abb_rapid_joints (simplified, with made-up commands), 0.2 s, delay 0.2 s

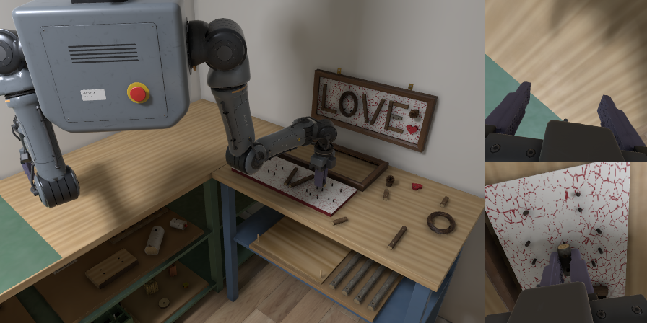R joints 4 5 47 84 46 -90 42, 270 -585 54, 0 0 -100, -70 71 0, 15. L joints -16 -9 29 120 -1 -101 -38, 286 390 130, 0 0 -100, -14 -99 0, 94. Torso joints 645. Base. Camera -892 -227 869, 85 -5 -52, -7 -100 -2
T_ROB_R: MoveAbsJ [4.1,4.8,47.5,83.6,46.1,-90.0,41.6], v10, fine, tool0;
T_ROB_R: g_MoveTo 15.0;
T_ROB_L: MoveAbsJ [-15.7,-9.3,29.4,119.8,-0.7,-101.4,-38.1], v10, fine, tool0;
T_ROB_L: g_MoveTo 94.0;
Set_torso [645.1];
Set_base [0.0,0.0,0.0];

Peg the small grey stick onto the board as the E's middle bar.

T_ROB_R: MoveAbsJ [5.0,4.1,49.0,82.7,45.4,-88.4,41.0], v30, fine, tool0;
T_ROB_R: g_MoveTo 0.4;
